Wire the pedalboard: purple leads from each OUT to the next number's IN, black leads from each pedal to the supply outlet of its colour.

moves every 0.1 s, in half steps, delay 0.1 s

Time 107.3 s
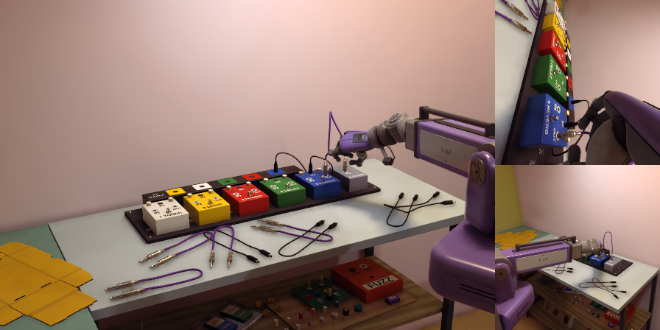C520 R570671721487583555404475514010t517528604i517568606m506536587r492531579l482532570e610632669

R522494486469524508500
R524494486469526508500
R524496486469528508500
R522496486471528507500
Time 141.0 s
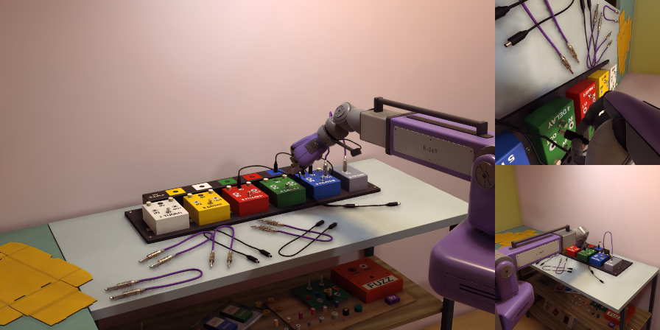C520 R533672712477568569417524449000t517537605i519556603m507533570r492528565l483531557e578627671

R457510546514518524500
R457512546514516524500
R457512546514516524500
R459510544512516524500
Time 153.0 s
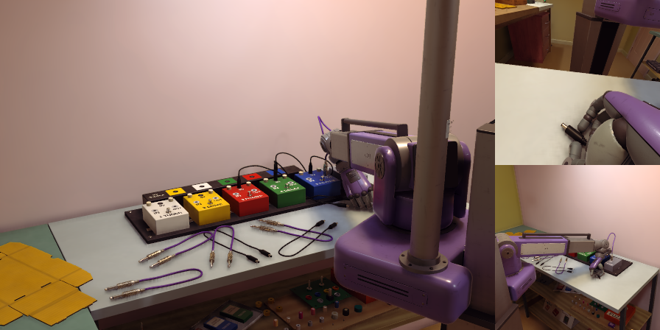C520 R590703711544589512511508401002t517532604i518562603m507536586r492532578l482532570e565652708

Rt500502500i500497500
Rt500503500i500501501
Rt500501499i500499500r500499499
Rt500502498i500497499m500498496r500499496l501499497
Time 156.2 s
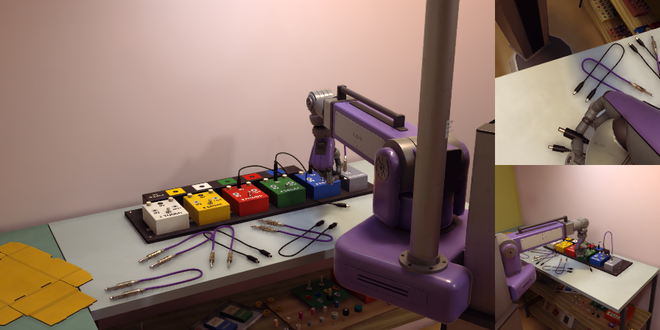C520 R559673699543581541455558432000t517537604i520557604m507532570r492529564l483531556e554617675

R455474500524518510500t501509495i501490494
R451474499522520510500t502511494i502489493
R446472495520522511500t502510494i502490493
R440470494520526509500t502508496i502491495
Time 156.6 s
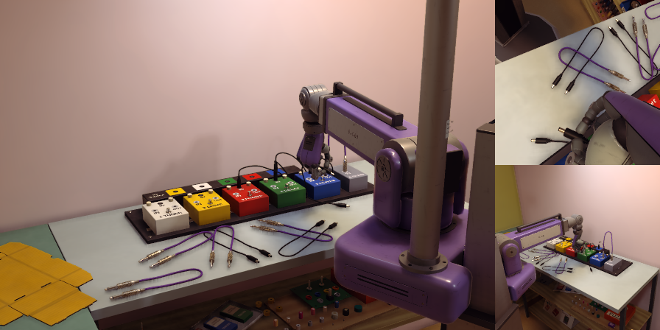C520 R549668699544576548443565450000t517537604i519557604m507532570r492529564l483531556e549612668

R438470495518526509500t502509495i502491494
R436472495518526509500t502508495i502491495
R436476495518524509500t502510494i502490493
R438480497520524509500t502509495i501491494
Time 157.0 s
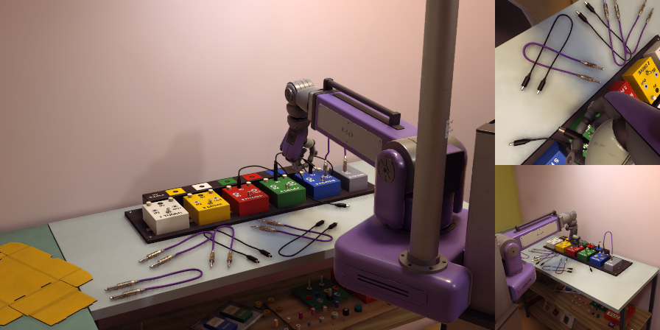C520 R536662698548573549431566470000t517537604i521557604m507532570r492529564l483531556e540609662

R443486500522524508500t502508495
R447490501522524508500i500492495
R456496504522522508500
R463500507522522508500
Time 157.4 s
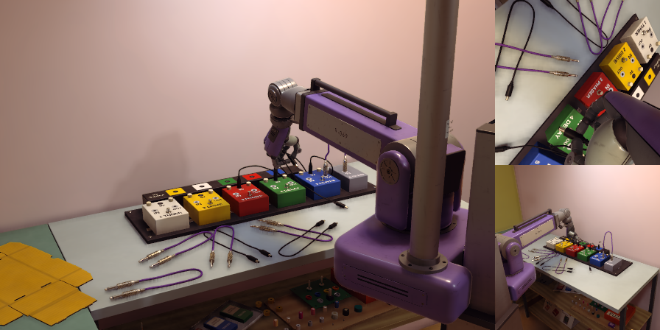C520 R526660698553569550425566489000t517537604i519557604m507532570r492529564l483531556e533608658

R467504508522522508500
R471506507522522510500
R475506508522522510500
R475506508522522508500
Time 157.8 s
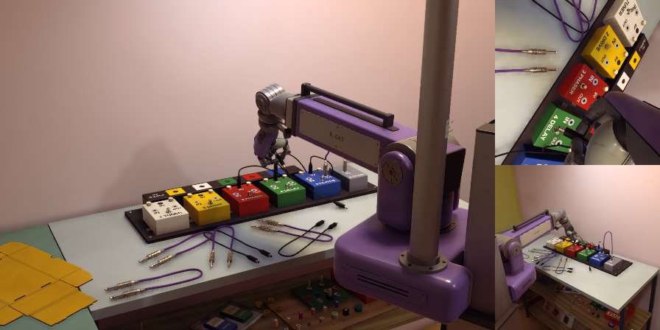C520 R519660700557564551421560513000t517537604i519557604m507532570r492529564l483531556e526612653

R472506513522522508500
R469506518522522508500
R466506524522522508500
R462506529522522508500
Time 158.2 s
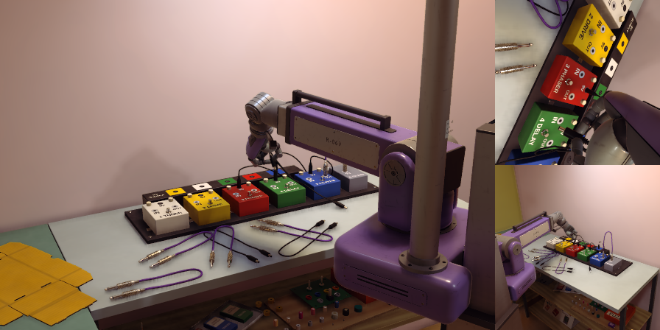C520 R513662703562560551422552534000t517537604i519557604m507532570r492529564l483531556e519616652

R461506533522522508500
R459506534522522508500t501509495i502491494
R460506536524522508500t501508496i502491495
R459508534524522508500
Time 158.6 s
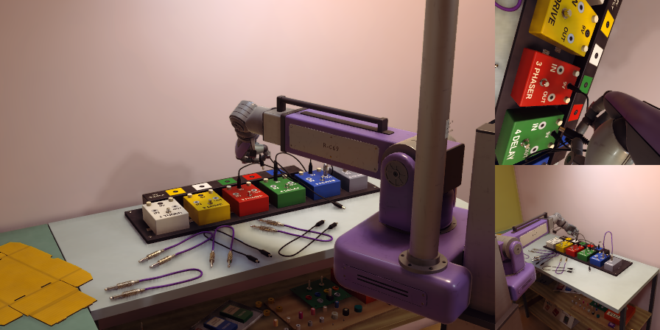C520 R505663709567556549426541554000t517537604i519557604m507532570r492529564l483531556e508621655

R459506534522522508500t502510494i502490494
R460508536522522508500t501509495i501491494
R460510536522522508500t501508495
R460510536522522508500
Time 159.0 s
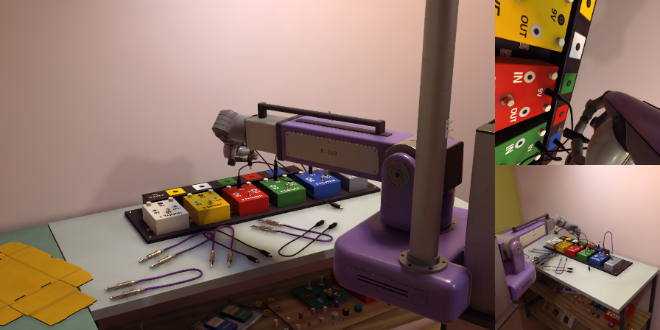C520 R496665716572552546434528570000t517537604i521557604m507532570r492529564l483531556e497627659

R462516535522522508500t502508495i501492495
R460524536522522508500
R460532536522522508500
R461536533522522508500
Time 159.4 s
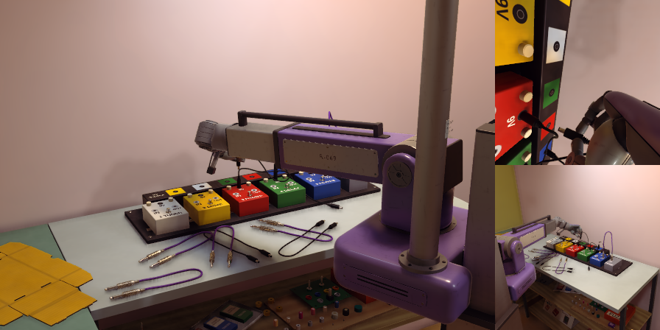C520 R488669723576550542446513583000t517537604i519557604m507532570r492529564l483531556e484635665

R469532530519518507500
R476526523513514506500t502509495i502491494
R488514512507508503500t502511494i502489493
Rt502508495i502492495
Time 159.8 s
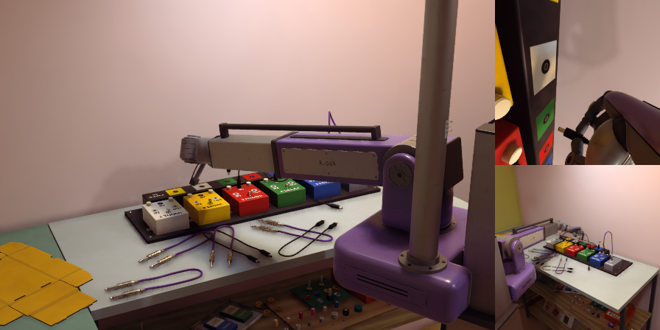C520 R482675729579549538456500590000t517537604i519557604m507532570r492529564l483531556e475643670

hold
Ri499492495
hold
hold
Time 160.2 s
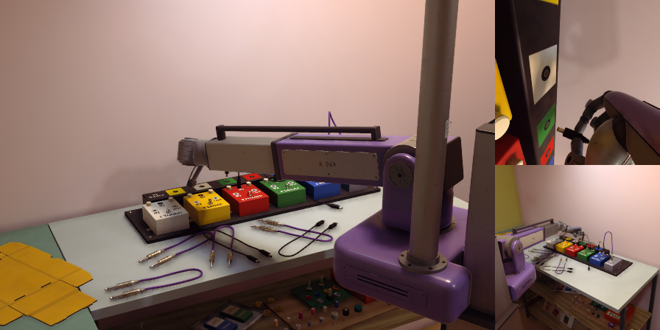C520 R482675729579548538456500590000t517537604i521557604m507532570r492529564l483531556e475643670

hold
hold
hold
R502504500498498498500
R502512500495494495500
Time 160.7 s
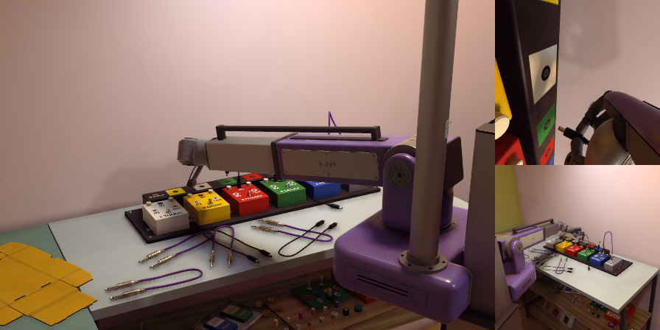C520 R482675729579548538456500590000t517537604i519557604m507532570r492529564l483531556e475644670

R502514502493494495500
R502514502493496495500
R502512500
R502510500
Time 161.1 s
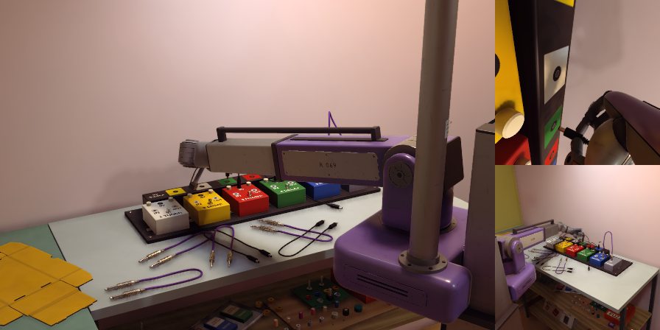C520 R482678729579547539454505588000t517537604i519557604m507532570r492529564l483531556e476645671

R500510498
R500508498
R500506498
Rt501509495i502491494
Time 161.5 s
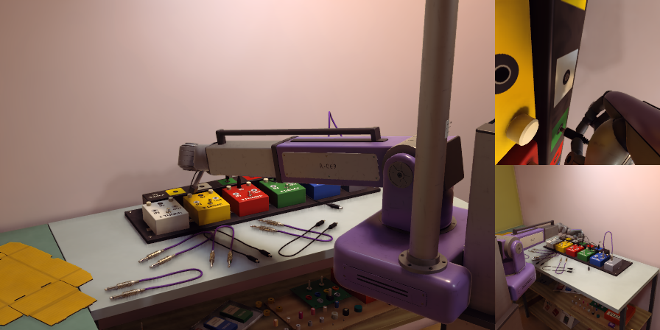C520 R481680729579547539453506588000t517537604i519557604m507532570r492529564l483531556e475647670

Rt502511494i503489493
Rt502512493i503487492
Rt503514492i503486491
R504504499t504520487i505482486r500500499l501500501
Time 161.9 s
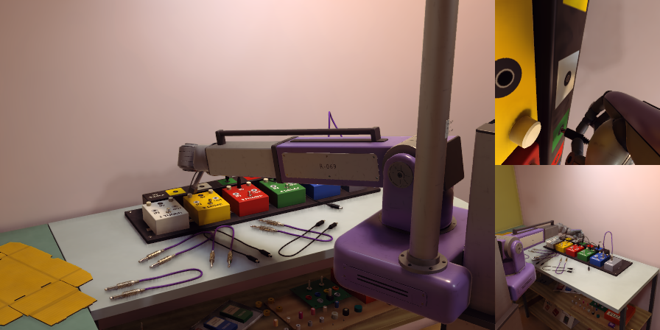C520 R481681729579547539453506588000t517537604i519557604m507532570r492529564l483531556e475647670

R504508499t504521485i505481484
R504514501t504522485i505481484
R504516501
R506518501
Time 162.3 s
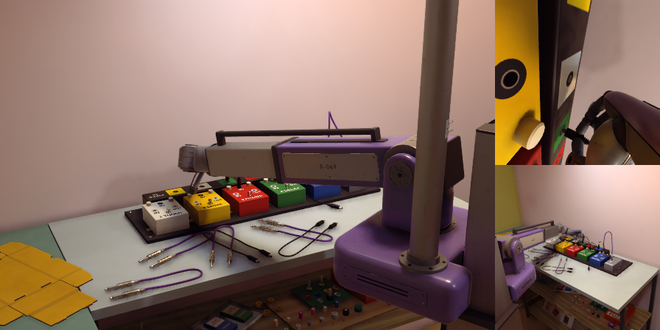C520 R481681729579547539453506588000t516537604i519556603m507532570r492529564l483531556e475648671

R508522501
R508520501
hold
hold
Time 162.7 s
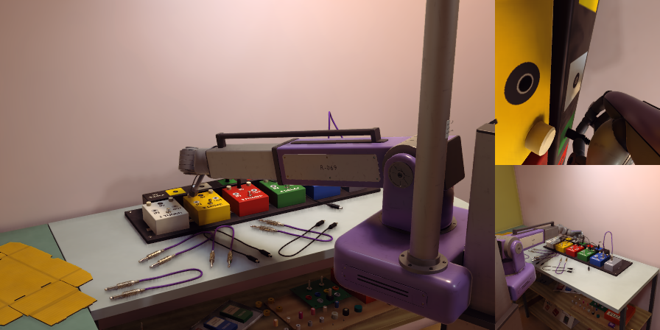C520 R481683729579547539453505588000t515538603i519556603m507532570r492529564l483531556e475649671

R506506501t503511494i502489494
R506498501t501500500i500499500r501500500l501500500
R508496501t500499500i500501500r499500500l499500500
Rr499500500l499500500
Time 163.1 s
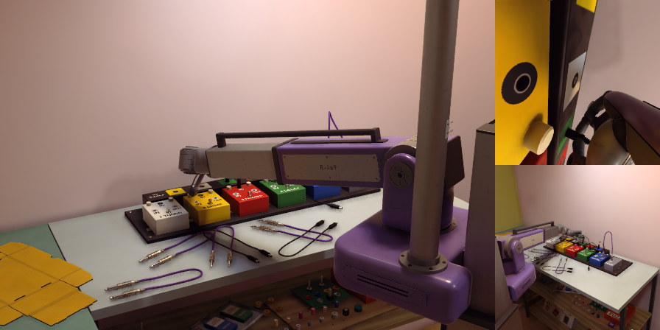C520 R481683729579548539453506588000t516537604i519558603m507532570r493529564l483531556e476649670

R507498503t499499500r499500500l500500501
R506496501t499498500i499500500l501500500
Rt499495500i499504501m500500501l501500501
R504494499t499490500i498510502m500500503r500500505l500500507
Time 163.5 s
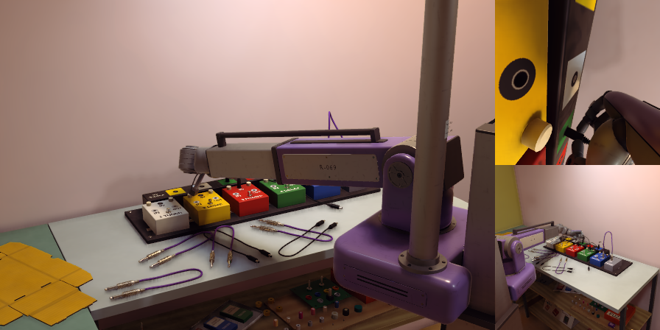C520 R482682729579547539453506588000t515535604i519559603m507532570r492529565l482531556e476649670

R491486495t502491500i498512502m500502510r500501510l500500505
R476478488t503496500i499507502m500501508l500500506
R466468482i500501501m499504512r500502506l500501508
R470458479498500498500i500498500r500502504l500501508
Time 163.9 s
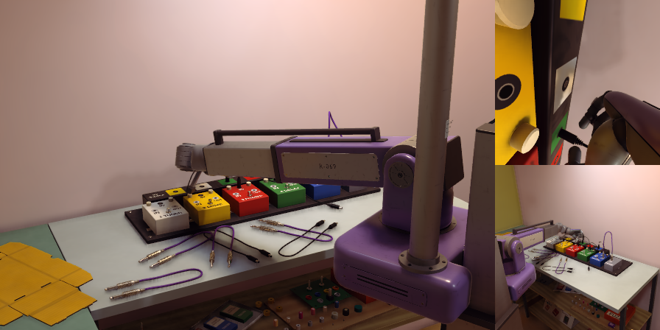C520 R479680728579547539453506588010t517526604i517570605m507533578r492530574l482531562e474647670

R496442478491500495500m500501503r500501503
R524430477484500491500m500501503r500501502l500501503
R547426477478502488500l500501502
R551434477475502486500
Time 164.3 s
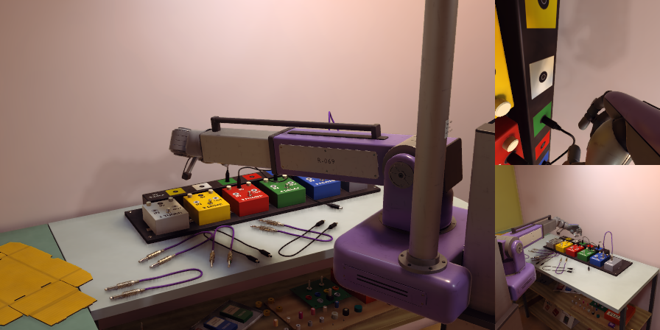C520 R480666722582546534454517587010t518527604i517568605m506536585r492531578l482532569e473632667

R545448480479502487500m500501502
R536464484484502489500l500500501
R521480492
R510492498
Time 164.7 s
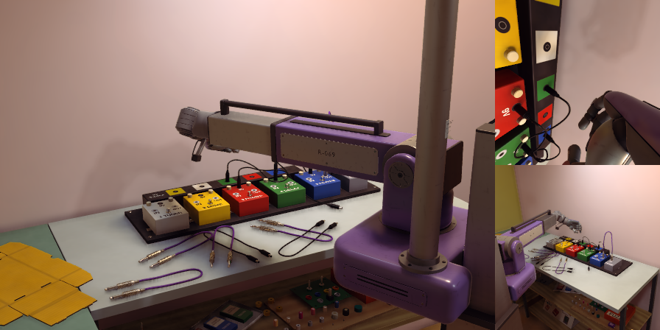C520 R487658719585544528456530585010t518527604i517568605m506536586r492532578l482533570e477624667

hold
R502500500500500500500
hold
B498496500
R502498500 B493486500
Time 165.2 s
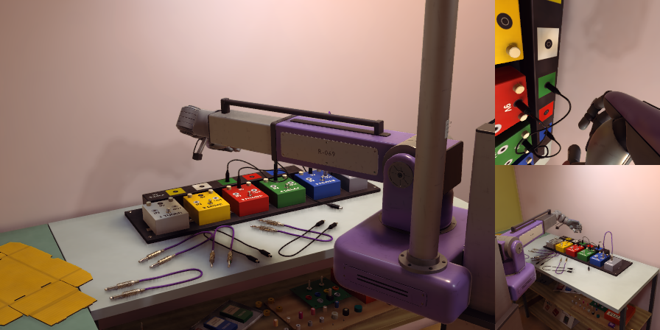C520 R488658719586543528457531585010t518527604i517568605m506536587r492532578l482532570e477624667

B487473500
B481461499
B477452499
B476450499
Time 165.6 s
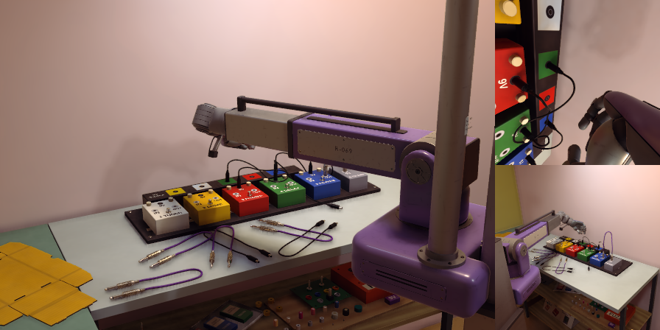C520 R504658726586544528457531585010t518527604i517568605m506536587r492532578l482532570e494623675

B478453500
B482461500
B487472500
B493487499
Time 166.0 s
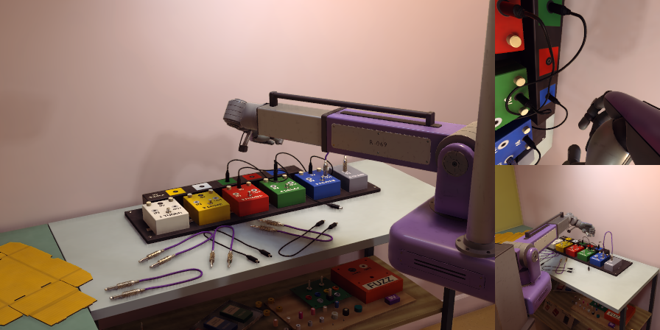C520 R521658734586544527457531585010t518527604i517568605m506536587r492532578l482532570e508624682

hold
hold
hold
hold
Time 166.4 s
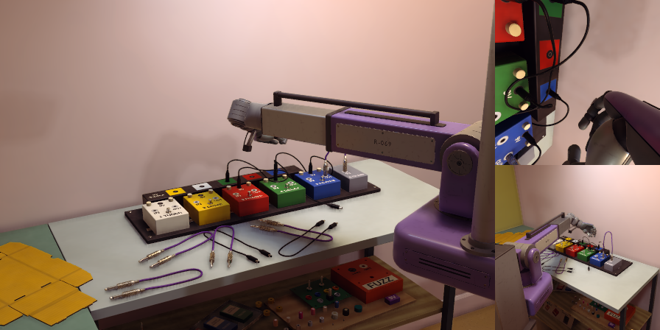C520 R522658735586543527457531585010t518527604i517568605m506536587r492532578l482532570e512624683

hold
hold
hold
R509500494494494501500
R516502487486486502500
